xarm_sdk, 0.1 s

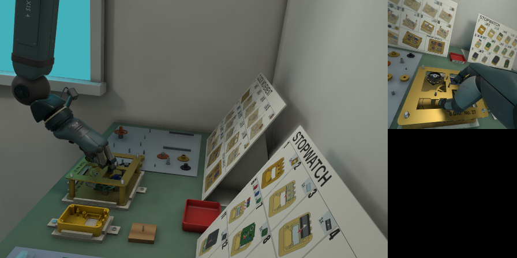R 451 -230 856, 34 17 -93, 50 -87 3, 25, tips 20 17 124, 16 71 124, 6 44 64. Base. Camera 258 -949 1230, 49 80 -33, 87 -49 10
arm.set_servo_cartesian([451.5, -230.0, 856.4, 178.4, -22.1, 30.3])
arm.set_gripper_position(225)
arm.move_thumb(20.0, 17.0, 123.8)
arm.move_index(16.0, 71.2, 123.8)
arm.move_middle(6.2, 43.7, 64.3)
base.move(0.0, 0.0, 0.0)

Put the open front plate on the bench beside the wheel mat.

arm.set_servo_cartesian([451.5, -229.1, 857.6, 178.3, -22.2, 30.4])
arm.set_gripper_position(289)
arm.move_thumb(13.0, 15.0, 123.8)
arm.move_index(15.0, 82.2, 124.8)
arm.move_middle(6.2, 44.8, 71.3)
